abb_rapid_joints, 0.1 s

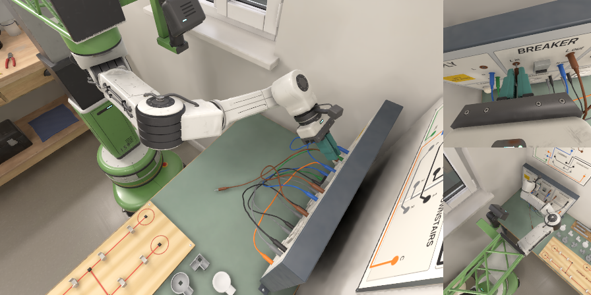R joints 17 103 -105 99 49 -71 -83, 997 239 1161, 77 -1 -64, -1 -100 0, 10. Torso joints 466. Base. Camera 994 -226 1691, -39 43 -81, 76 65 -2
MoveAbsJ [16.9,103.4,-105.1,99.5,48.6,-71.5,-83.4], vmax, fine, tool0;
g_MoveTo 10.0;
Set_torso [466.1];
Set_base [0.0,0.0,0.0];

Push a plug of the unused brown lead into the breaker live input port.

MoveAbsJ [16.0,102.9,-105.2,96.2,48.9,-70.0,-85.3], vmax, fine, tool0;
g_MoveTo 0.0;
Set_base [0.1,0.0,0.0];
